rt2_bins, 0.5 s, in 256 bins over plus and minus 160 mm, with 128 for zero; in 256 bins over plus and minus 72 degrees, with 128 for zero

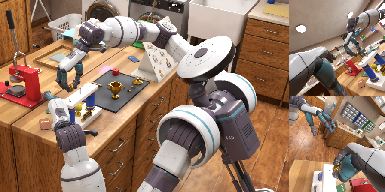R 671 231 228, 0 -1 -100, 32 95 -1, 14, tips 22 38 153, 34 74 154, 9 71 155. L 565 431 222, 69 -31 -66, -60 28 -75, 119, tips 21 14 152, 30 -130 154, 6 -130 154. Base. Camera -403 1302 1081, 47 -73 -51, -81 -58 8

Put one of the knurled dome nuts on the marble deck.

0 127 134 105 127 128 129 254 128 128 128 128 128 128 128 128 128 128 128 128 128 128 128 0 128 128 128 128 128 128 128 128 128 128 128 128
